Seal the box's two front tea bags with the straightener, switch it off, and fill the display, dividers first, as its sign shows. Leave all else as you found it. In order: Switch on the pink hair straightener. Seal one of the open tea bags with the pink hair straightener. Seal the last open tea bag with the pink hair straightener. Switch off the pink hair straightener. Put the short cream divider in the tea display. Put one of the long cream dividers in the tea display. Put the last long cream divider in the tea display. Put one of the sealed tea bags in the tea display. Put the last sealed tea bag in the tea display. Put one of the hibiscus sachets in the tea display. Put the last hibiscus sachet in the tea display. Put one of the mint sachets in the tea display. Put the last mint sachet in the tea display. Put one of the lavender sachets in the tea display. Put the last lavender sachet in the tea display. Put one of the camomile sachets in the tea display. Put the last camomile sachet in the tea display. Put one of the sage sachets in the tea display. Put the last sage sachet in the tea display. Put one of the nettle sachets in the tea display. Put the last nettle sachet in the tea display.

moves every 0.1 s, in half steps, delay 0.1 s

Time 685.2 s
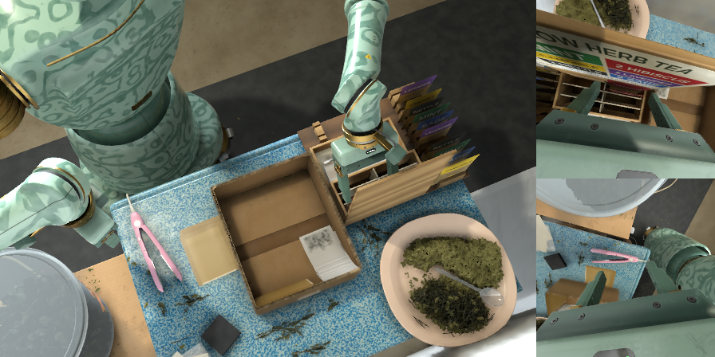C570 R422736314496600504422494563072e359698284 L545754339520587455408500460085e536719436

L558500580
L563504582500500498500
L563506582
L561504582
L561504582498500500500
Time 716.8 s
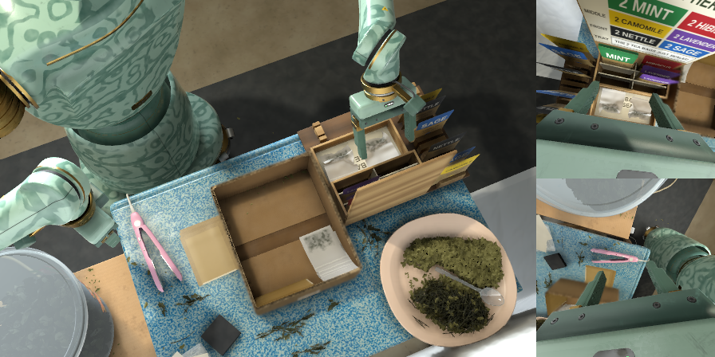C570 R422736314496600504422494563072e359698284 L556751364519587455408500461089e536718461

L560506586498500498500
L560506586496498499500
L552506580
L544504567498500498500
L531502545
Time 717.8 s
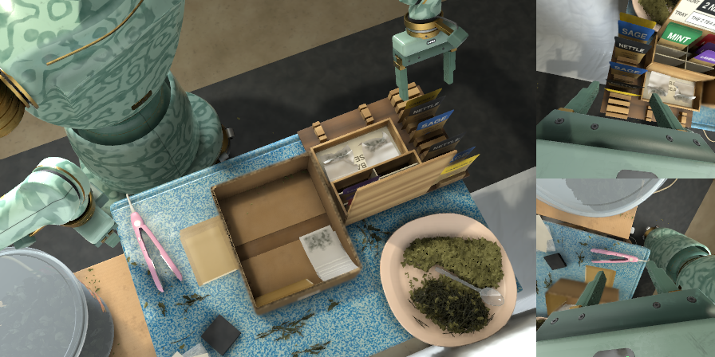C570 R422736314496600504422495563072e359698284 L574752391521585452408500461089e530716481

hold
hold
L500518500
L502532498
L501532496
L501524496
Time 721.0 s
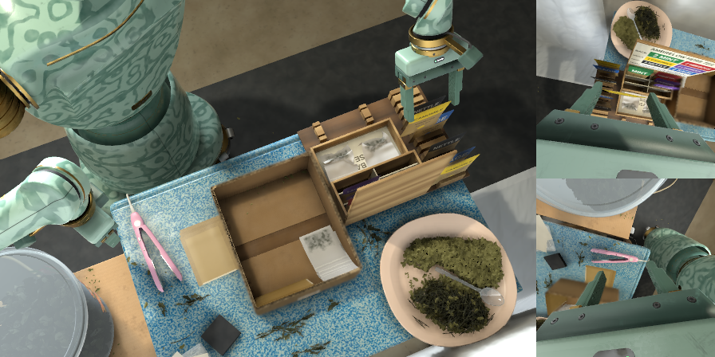C570 R422736314496600504422495563072e359698284 L567728362519588456408500461079e538708448

L478536427
L488556460500500500500
L496564489
L500544502
hold
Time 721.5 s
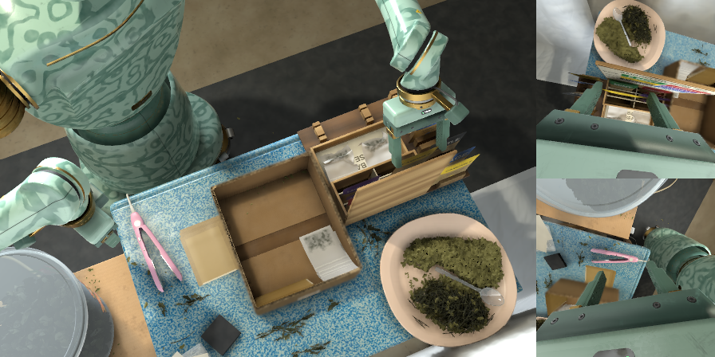C570 R422736314496600504422494563072e359698284 L564739349518588457408500461079e537712440

hold
hold
hold
L498528500502500500500
L498554500
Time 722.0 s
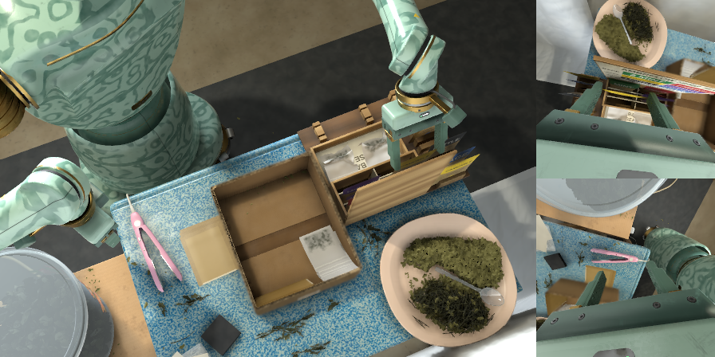C570 R422736314496600504422495563072e359698284 L564741349518588457408500461079e537714440

L498568498502502502500
L498564500502500502500
L498550500502500502500
L498534500502500500506
L498518500
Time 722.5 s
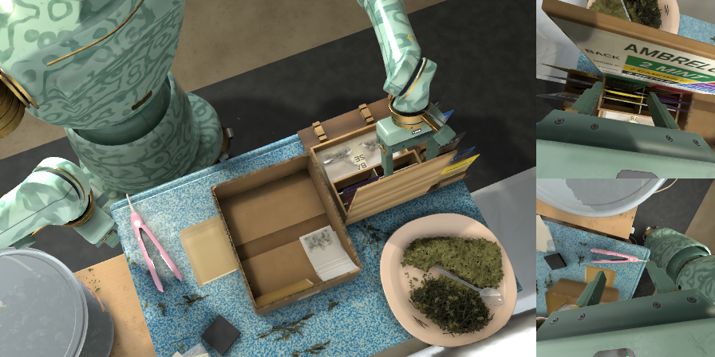C570 R422736314496600504422495563072e359698284 L564756349517590459408500462079e537720441

hold
hold
hold
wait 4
L519476513498500500500
L540454527496500499500
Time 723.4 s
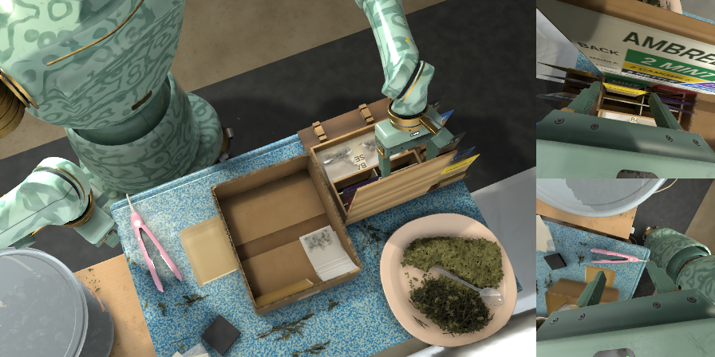C570 R422736314496600504422494563072e359698284 L564757349517590459408500462085e537721441

L566464536495500497500
L583490537493500497500
L593502539491498498500
L588504534491498496500
L560506505
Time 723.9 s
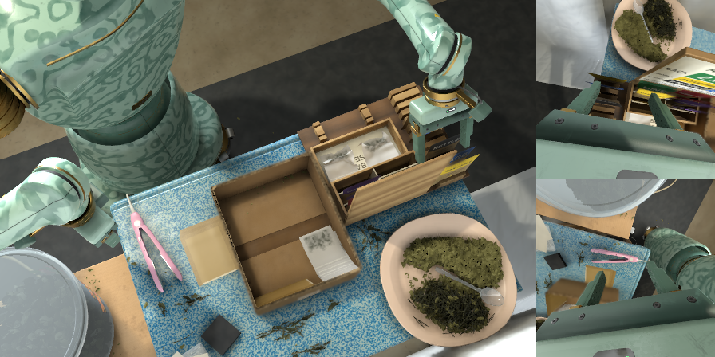C570 R422736314496600504422494563072e359698284 L584751358519587454408500461085e537719445

L529510472
L508508470
L502504487
hold
hold
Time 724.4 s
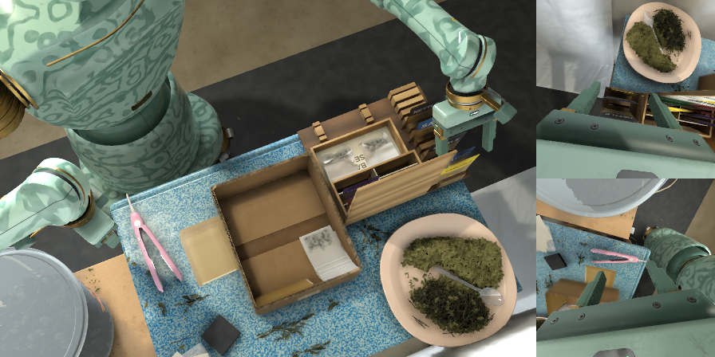C570 R422736314496600504422494563072e359698284 L590753355520586453408500461085e536719439

hold
L499524496
L500542492498500500497
L501534494
L500512498500500498497
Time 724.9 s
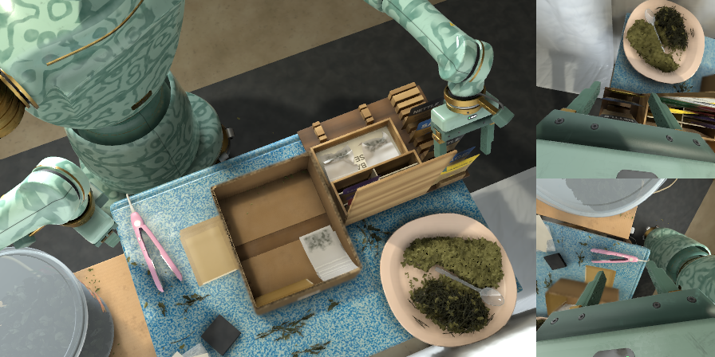C570 R422736314496600504422494563072e359698284 L590758354520586453408500461082e536722438

hold
L498500500500500500497
hold
hold
hold
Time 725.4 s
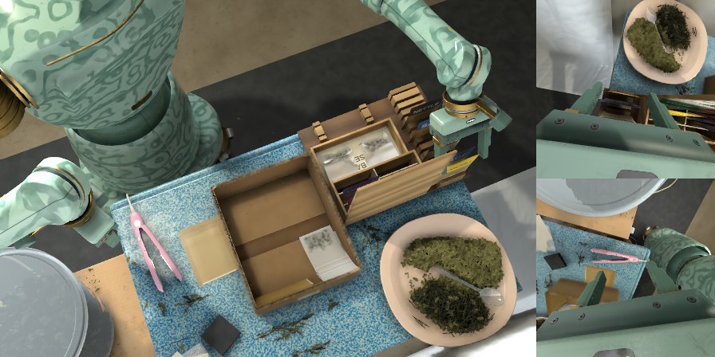C570 R422736314496600504422495563072e359698284 L590759354520586453408500461078e536722438

hold
L498478500e504482501
L500452500
L500422502
L500404502
L502394500
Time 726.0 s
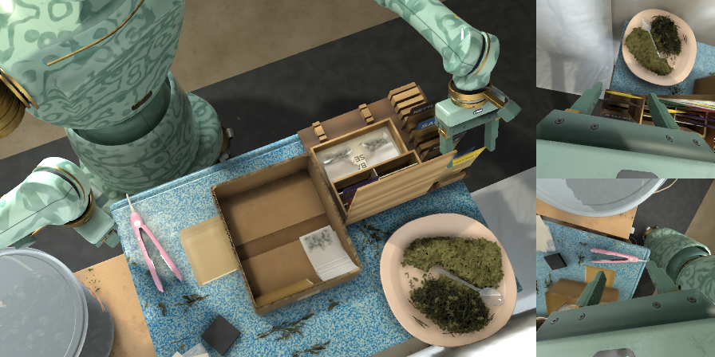C570 R422736314496600504422494563072e359698284 L590746354520586452408500461078e537717437

L500398500
L494420509
L483448518
L452480507502500500500
L420502489504500501500
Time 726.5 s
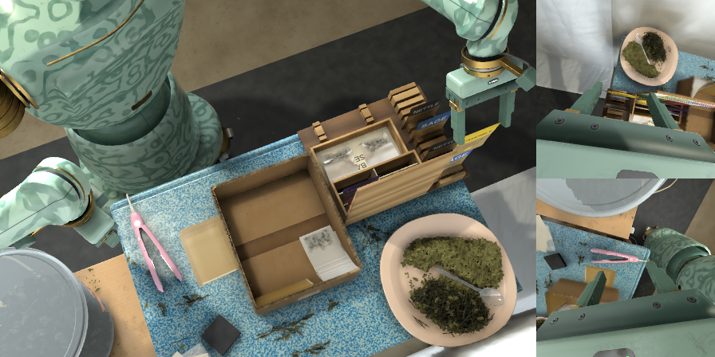C570 R422736314496600504422494563072e359698284 L586725356521586453408500461078e537706438

L404512480
L404518480503502504500
L419536483503502504500
L438554487
L464564493
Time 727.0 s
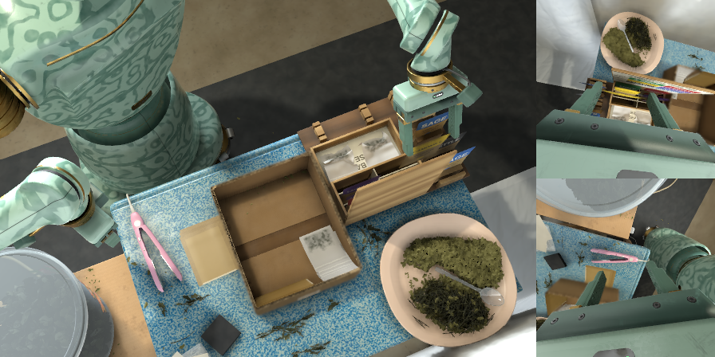C570 R422736314496600504422494563072e359698284 L564732351520587455408501461078e538710442

L487560498e500520510
L498536500
L498514502
hold
hold
